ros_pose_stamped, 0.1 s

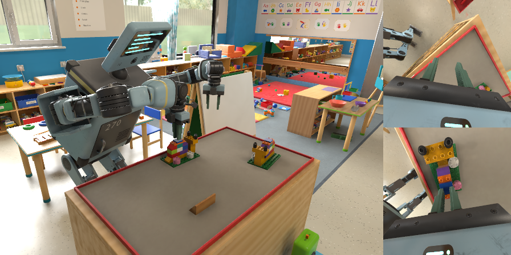R 422 26 122, 0 0 -100, 96 -28 0, 14. L 421 372 165, 0 0 -100, 93 38 0, 42. Base. Camera 1005 -842 598, -47 80 -38, 86 51 2
right_pose: {position: {x: 0.4221, y: 0.0255, z: 0.1225}, orientation: {x: -0.801, y: -0.599, z: -0.003, w: 0.001}}
right_gripper: {position: 0.0137}
left_pose: {position: {x: 0.4206, y: 0.3717, z: 0.1653}, orientation: {x: 0.558, y: 0.830, z: -0.001, w: 0.003}}
left_gripper: {position: 0.0424}
base: {forward: 0.0000, left: 0.0000, turn_left: 0.000}

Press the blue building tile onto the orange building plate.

right_pose: {position: {x: 0.4221, y: 0.0255, z: 0.1135}, orientation: {x: -0.800, y: -0.599, z: -0.003, w: 0.000}}
left_pose: {position: {x: 0.4207, y: 0.3717, z: 0.1652}, orientation: {x: 0.558, y: 0.830, z: -0.001, w: 0.003}}
